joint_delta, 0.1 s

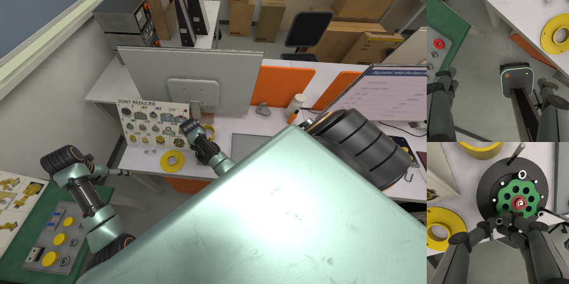R joints 9 -7 81 -13 -92 144, 455 -209 115, -5 -10 -99, -80 -60 10, 0, tips 0 -9 146, 12 12 147, -12 5 145. L joints 17 -6 93 -7 -110 81, 501 200 243, 0 0 -100, -16 -99 0, 126, tips 0 75 145, 12 -74 147, -12 -74 147. Torso joints 892. Base. Camera 107 -40 886, 39 -30 -87, -60 -80 0

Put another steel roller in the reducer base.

R499501502501500499499t500505497i500494498m500500500 B500500500
